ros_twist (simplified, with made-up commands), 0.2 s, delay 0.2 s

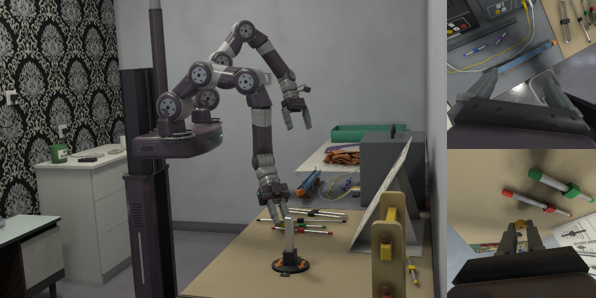R 447 -353 45, 33 -59 -74, 87 50 0, 24. L 439 276 266, 25 -34 -91, -67 -73 9, 94. Base. Camera 701 -1926 535, -26 95 -16, 97 25 -6

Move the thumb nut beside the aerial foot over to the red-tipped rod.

right_twist: {linear: {x: 0.003, y: -0.001, z: -0.045}, angular: {x: 0.00, y: 0.00, z: 0.00}}
right_gripper: {position: 0.001}
left_twist: {linear: {x: 0.000, y: 0.000, z: 0.000}, angular: {x: 0.00, y: 0.00, z: 0.00}}
left_gripper: {position: 0.094}
cmd_vel: {linear: {x: 0.000, y: 0.000}, angular: {z: 0.00}}
